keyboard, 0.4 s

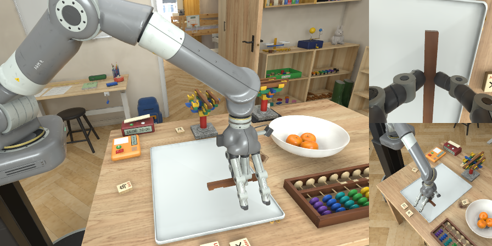R 131 452 510, 0 100 -5, 20 -5 -98, 10, tips 0 -19 175, 30 108 169, 0 14 177, -30 107 171. Base. Camera 552, -3 45 89, 100 7 0

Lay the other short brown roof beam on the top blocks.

> a12 r39 w45 q27 j2 x10 index 0 -8 4 ring 0 -5 3
